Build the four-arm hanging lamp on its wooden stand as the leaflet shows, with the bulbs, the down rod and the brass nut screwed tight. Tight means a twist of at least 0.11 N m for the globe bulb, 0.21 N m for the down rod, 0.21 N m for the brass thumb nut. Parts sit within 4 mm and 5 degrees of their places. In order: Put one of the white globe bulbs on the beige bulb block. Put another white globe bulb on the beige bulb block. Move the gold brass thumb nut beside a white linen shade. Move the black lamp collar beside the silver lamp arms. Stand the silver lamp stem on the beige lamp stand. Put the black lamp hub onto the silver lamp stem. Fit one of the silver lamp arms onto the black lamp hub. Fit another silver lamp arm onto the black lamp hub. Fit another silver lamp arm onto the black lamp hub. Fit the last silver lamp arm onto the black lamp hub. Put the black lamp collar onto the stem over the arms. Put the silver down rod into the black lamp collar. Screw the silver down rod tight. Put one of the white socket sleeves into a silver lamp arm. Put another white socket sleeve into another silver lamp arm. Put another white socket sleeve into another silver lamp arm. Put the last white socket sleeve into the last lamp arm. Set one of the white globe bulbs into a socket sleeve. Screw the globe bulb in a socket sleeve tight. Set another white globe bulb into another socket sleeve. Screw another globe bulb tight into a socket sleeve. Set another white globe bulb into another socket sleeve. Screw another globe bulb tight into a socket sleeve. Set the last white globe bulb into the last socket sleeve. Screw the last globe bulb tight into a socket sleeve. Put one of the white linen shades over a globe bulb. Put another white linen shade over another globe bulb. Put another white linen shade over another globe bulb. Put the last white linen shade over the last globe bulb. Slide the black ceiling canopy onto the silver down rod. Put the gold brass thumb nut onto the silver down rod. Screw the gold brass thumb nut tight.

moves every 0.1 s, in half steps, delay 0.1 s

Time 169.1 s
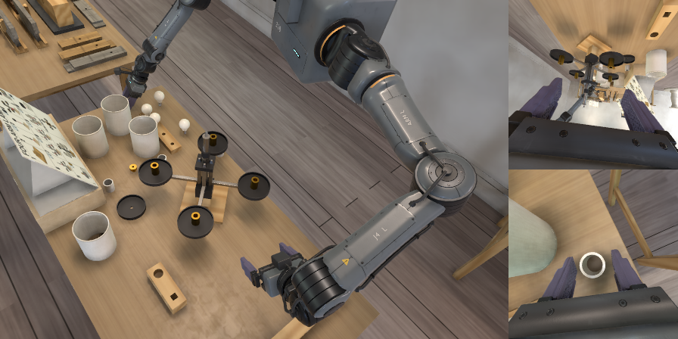C551 R393782556454586479458500591056e468660576 L533702348467562571409500458094e602621347

R500500500500500500460
R500500500500500500460
R500500500500500500460
R500500500500500500461
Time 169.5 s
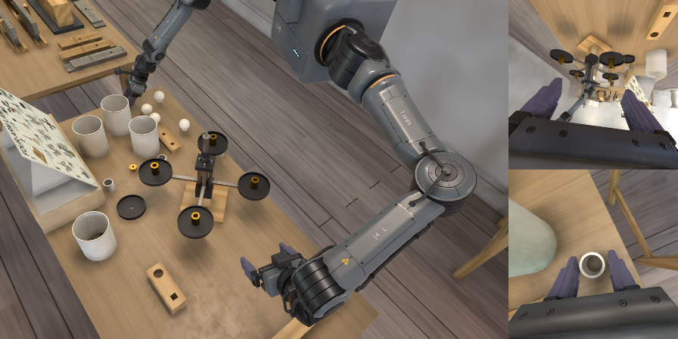C551 R393782556454586479458500591034e468660576 L533702348467562571409500458094e602621347

hold
hold
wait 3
R502474499
R507444495500498500500
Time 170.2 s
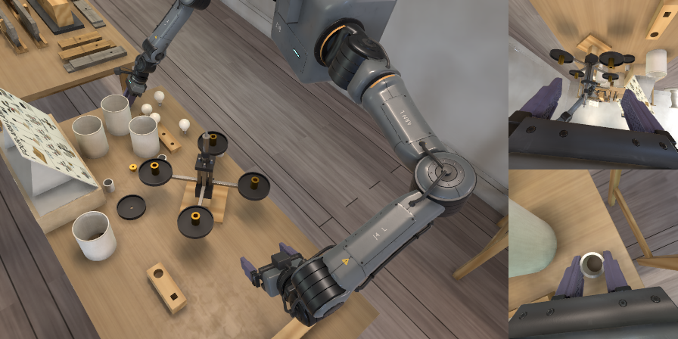C551 R393782556455586479458500591033e468658578 L533702347467562571409500458094e602621347

R522426489500494500500
R541422475499488498500
R558414464500484497500e522428575
R563404457500482500500e532432576
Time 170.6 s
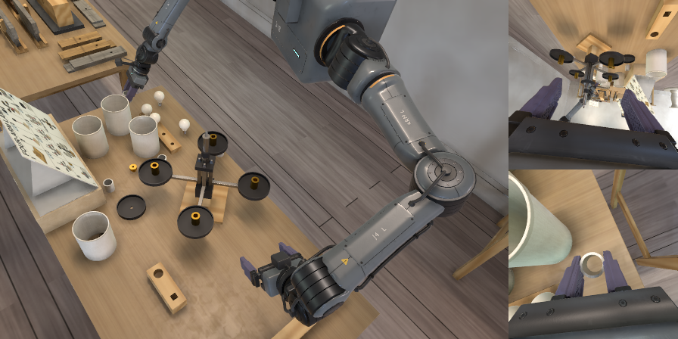C551 R400766552456586476453500588033e469641593 L533702348467562571409500458094e602621347

R566398455500482500500
R567400452499482498500
R568406444499480498500
R571414434499480498500
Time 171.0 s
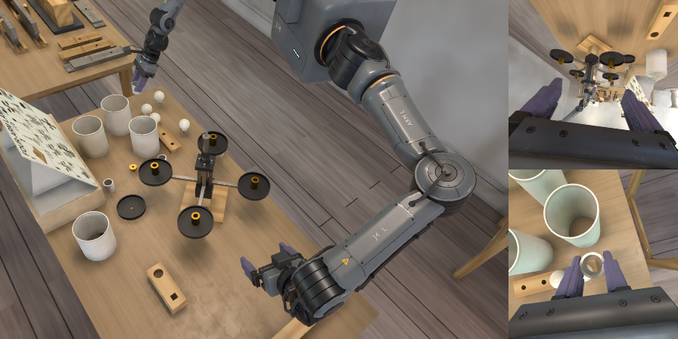C551 R414743542459586470441500581033e478629606 L533702348467562571409500458094e602621347

R571428420499480498500
R570444408500478497500
R566462396500478500500e470494472
R563478389500480500500
